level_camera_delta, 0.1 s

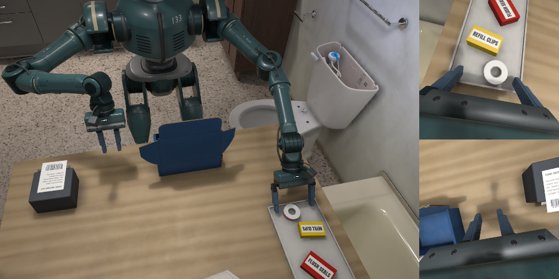R -278 781 633, 8 94 -34, -98 0 -21, 34. L 309 897 507, 14 80 -58, -98 1 -22, 110. Base. Camera 924, 3 75 66, 100 -4 0

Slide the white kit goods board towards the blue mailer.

R500500500 L500512502500500500500 B500500500
